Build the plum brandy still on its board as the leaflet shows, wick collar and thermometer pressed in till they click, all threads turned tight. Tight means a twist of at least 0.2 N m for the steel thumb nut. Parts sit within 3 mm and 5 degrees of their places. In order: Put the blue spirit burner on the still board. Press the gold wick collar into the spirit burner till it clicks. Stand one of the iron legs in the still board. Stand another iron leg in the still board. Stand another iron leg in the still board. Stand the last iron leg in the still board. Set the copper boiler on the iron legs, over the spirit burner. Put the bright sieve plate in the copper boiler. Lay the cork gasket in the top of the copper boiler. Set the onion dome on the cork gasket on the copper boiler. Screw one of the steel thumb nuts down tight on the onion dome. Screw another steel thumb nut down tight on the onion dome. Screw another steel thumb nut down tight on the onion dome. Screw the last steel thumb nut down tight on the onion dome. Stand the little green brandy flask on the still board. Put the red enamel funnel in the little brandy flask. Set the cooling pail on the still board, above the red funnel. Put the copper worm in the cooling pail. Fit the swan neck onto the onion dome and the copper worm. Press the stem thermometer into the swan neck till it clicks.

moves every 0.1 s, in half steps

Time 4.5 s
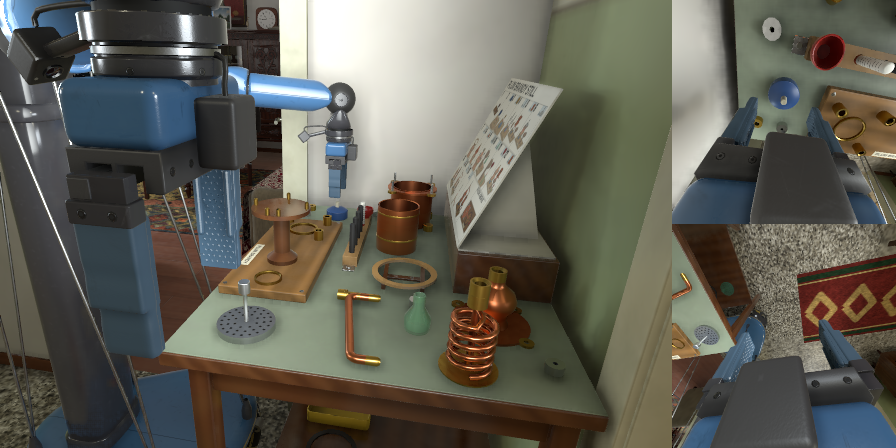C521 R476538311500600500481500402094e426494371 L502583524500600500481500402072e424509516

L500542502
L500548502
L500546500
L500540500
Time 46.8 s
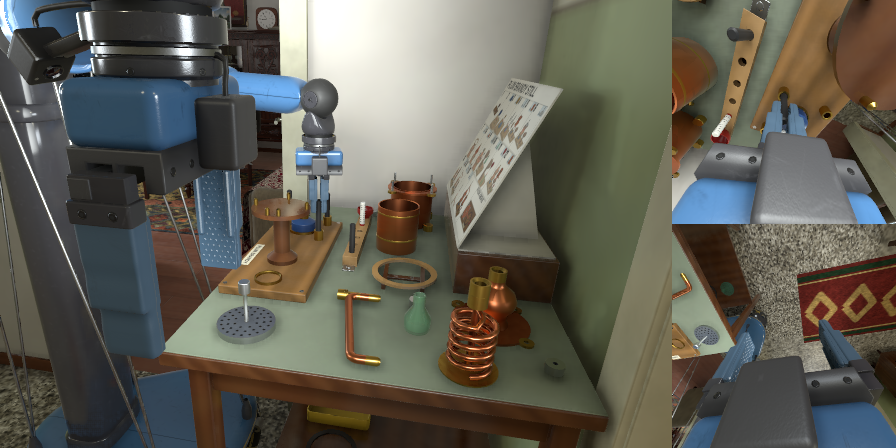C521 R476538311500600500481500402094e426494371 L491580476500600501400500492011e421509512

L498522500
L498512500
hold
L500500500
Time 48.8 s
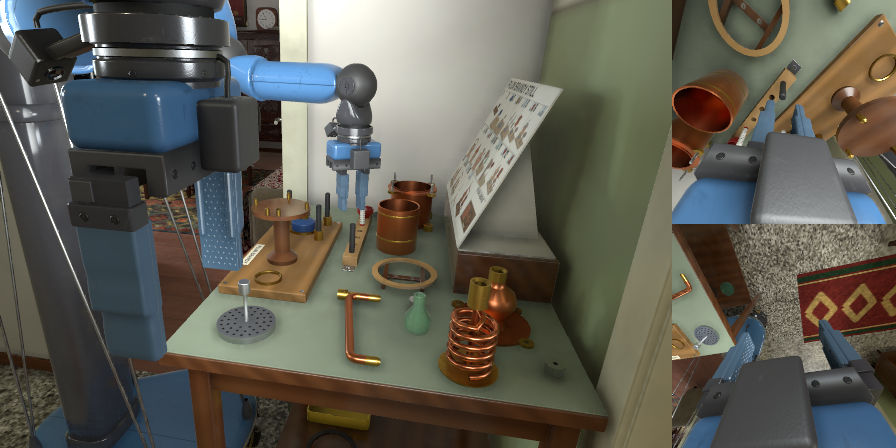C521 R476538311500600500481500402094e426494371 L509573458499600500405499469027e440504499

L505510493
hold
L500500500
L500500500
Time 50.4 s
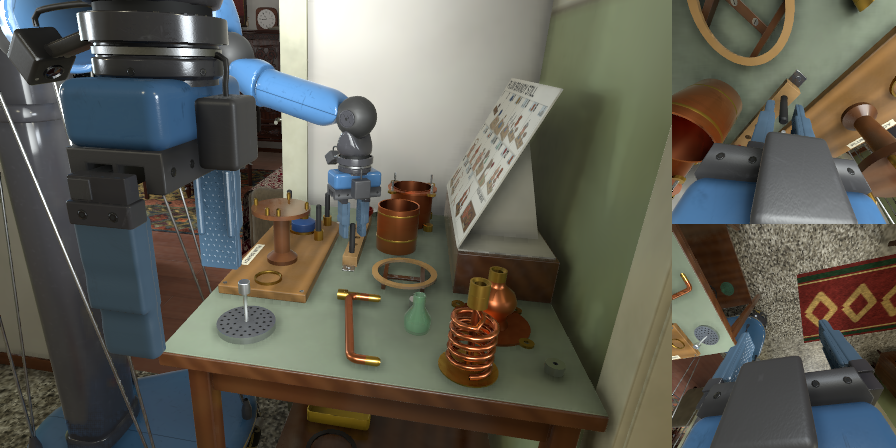C521 R476538311500600500481500402094e426494371 L509586457500600499405500468027e444502497

hold
L500498500500500500494
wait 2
L498500500
L498500500500500500494
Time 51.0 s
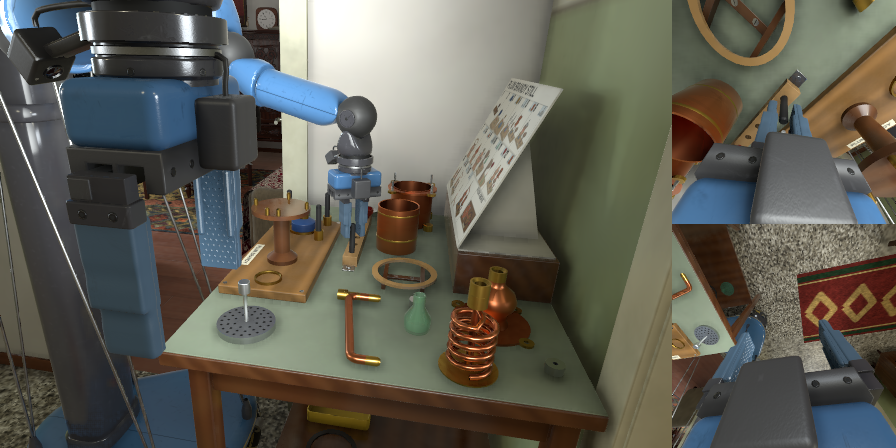C521 R476538311500600500481500402094e426494371 L509586457500600500405500468021e444502497

hold
L500500500500500500495
hold
L500500500500500500496
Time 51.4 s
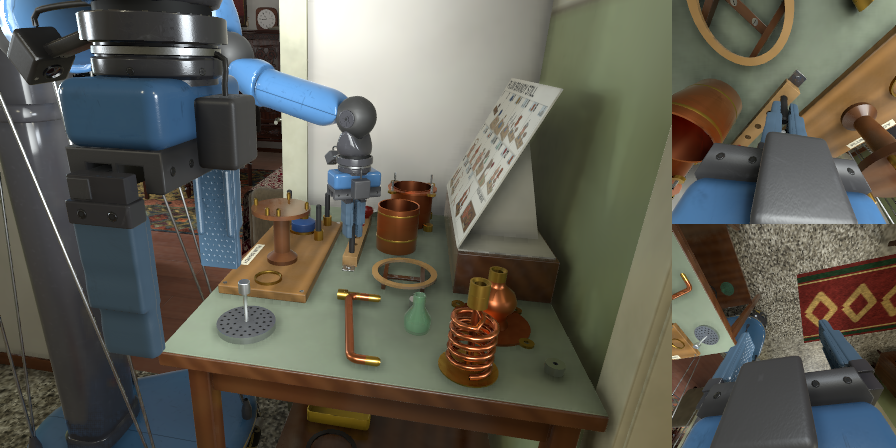C521 R476538311500600500481500402094e426494371 L509586457500600500405500468011e444502497

hold
hold
hold
L500482500
L498460502
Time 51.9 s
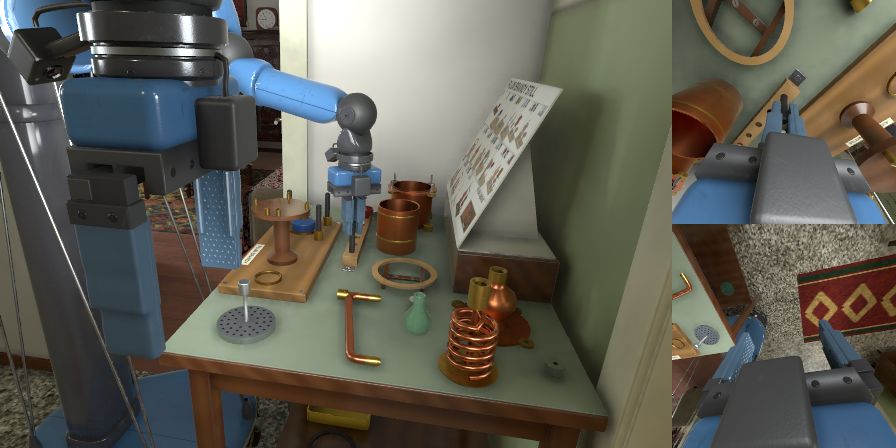C521 R476538311500600500481500402094e426494371 L509583457501600499405500468011e443503497

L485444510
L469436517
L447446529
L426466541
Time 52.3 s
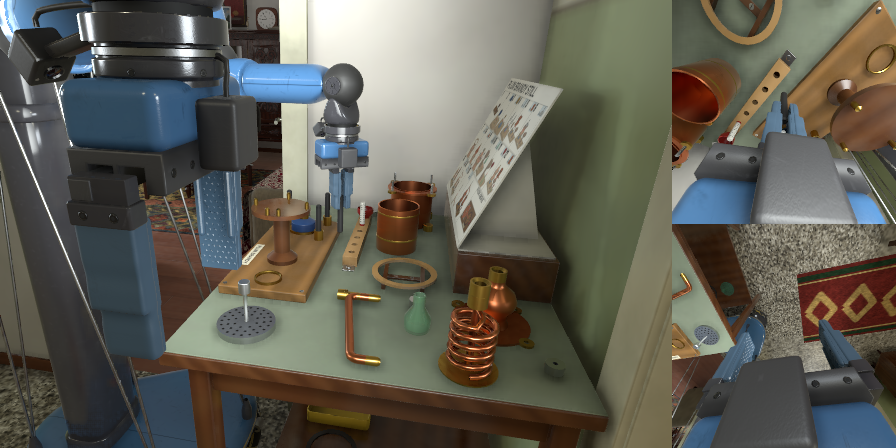C521 R476538311500600500481500402094e426494371 L501571462501600499405500468011e434506503

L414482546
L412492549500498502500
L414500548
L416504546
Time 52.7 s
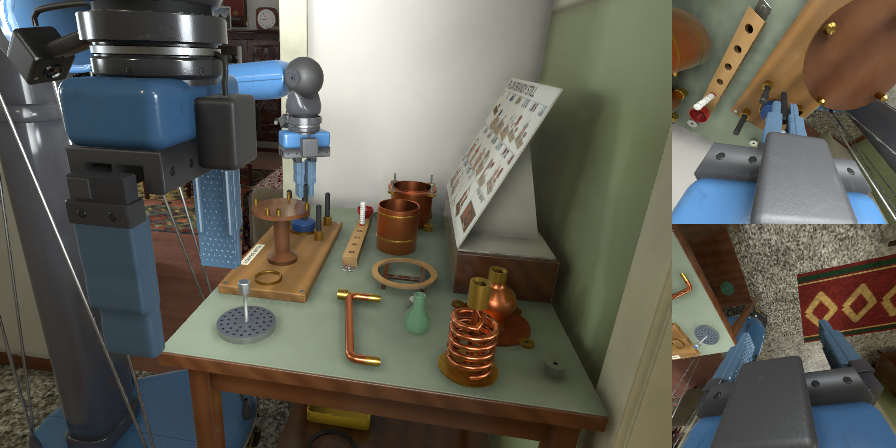C521 R476538311500600500481500402094e426494371 L482570473500600499406500467011e416509514

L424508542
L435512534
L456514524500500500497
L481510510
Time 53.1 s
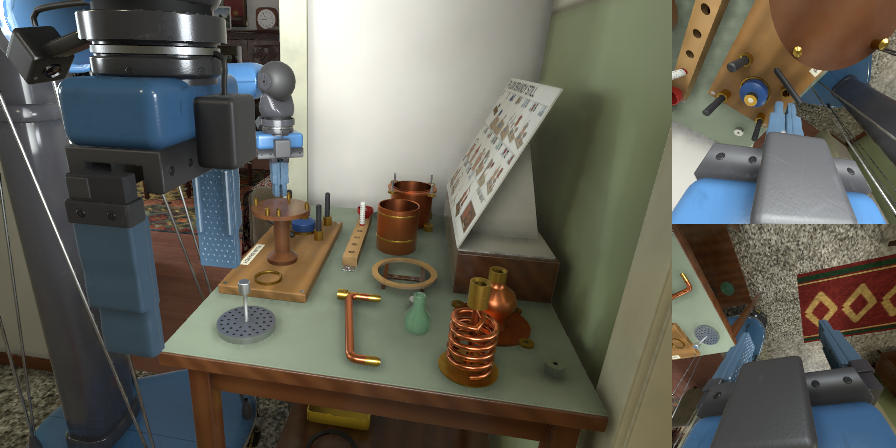C521 R476538311500600500481500402094e426494371 L470572479500600499406500467002e403508522

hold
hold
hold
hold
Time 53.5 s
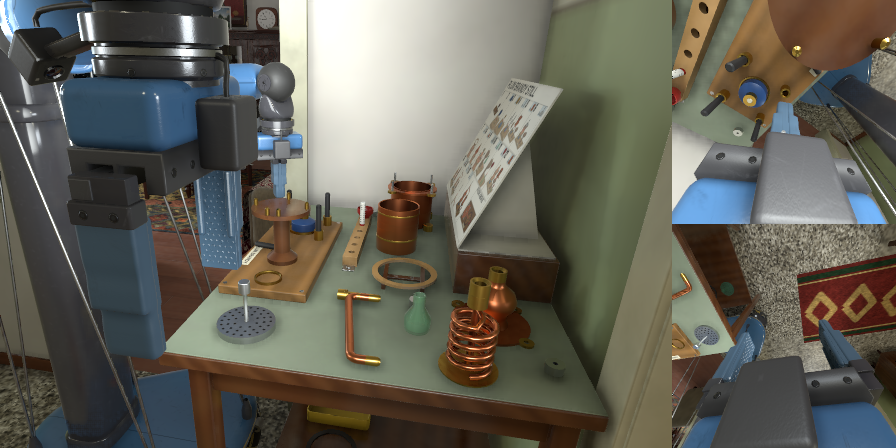C521 R476538311500600500481500402094e426494371 L470572479500600499406500467000e402508523

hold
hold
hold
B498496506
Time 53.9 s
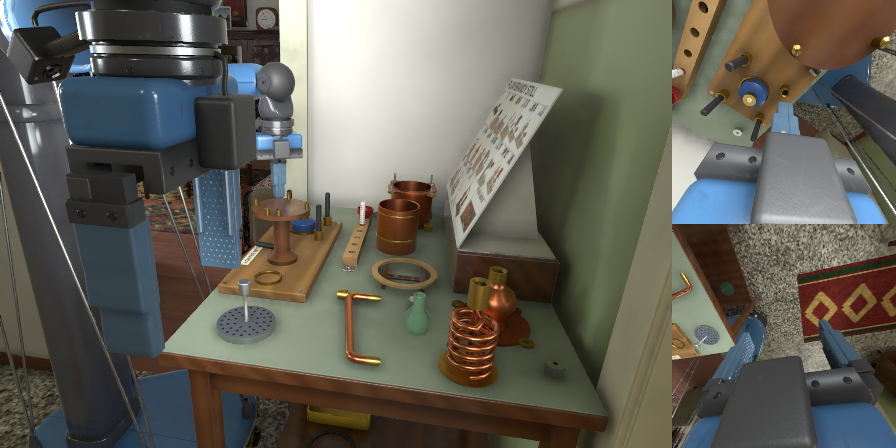C521 R476538311500600500481500402094e426494371 L470572479500600499406500467000e402508522

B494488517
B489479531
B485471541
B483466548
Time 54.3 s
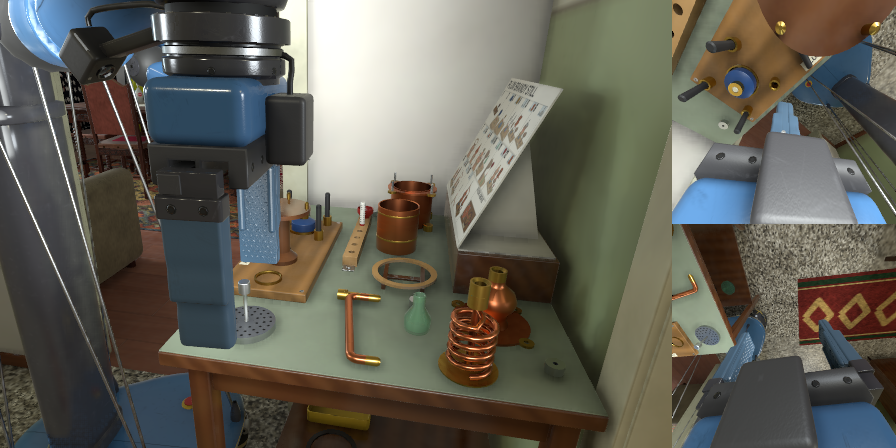C521 R485538313500600500492500400094e428494368 L462573479500600499409500458000e392508517

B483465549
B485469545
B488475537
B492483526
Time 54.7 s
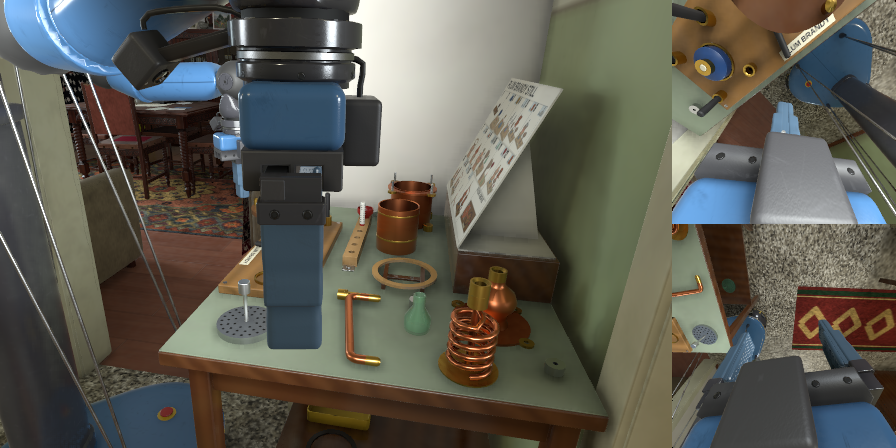C521 R495538314500600500504500400094e432494362 L450572476501600500416500447000e376508505

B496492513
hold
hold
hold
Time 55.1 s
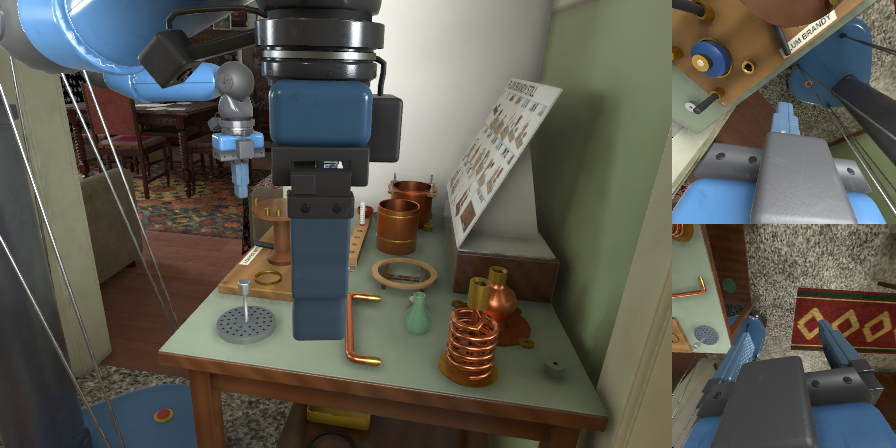C521 R497538315500600500506500400094e433494361 L450572477500600499416500445000e374508503

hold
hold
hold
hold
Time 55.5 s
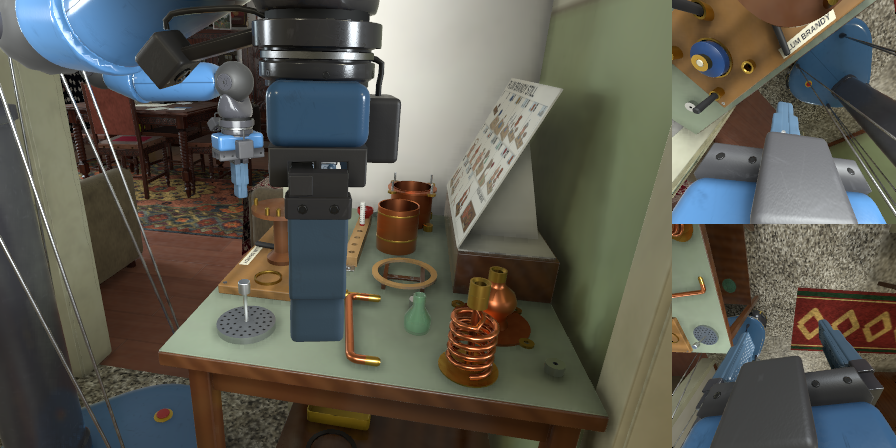C521 R496538315500600500505500400094e433494361 L450572477500600499416500445000e374508503

hold
hold
L507502497497492493500
L514506490494484487527
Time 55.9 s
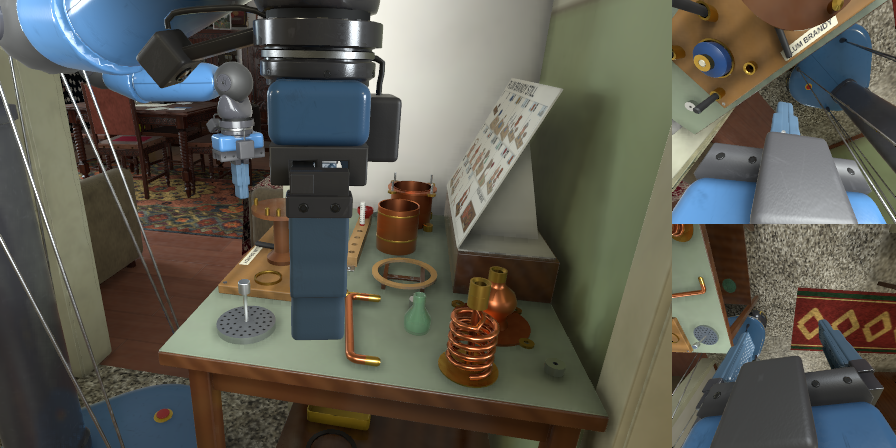C521 R496538315500600500506500400094e433494361 L451573476504600498419502442000e373508503

L521512479490476482500
L528516472487470478500
L529520470484466473500
L529522470482464473500
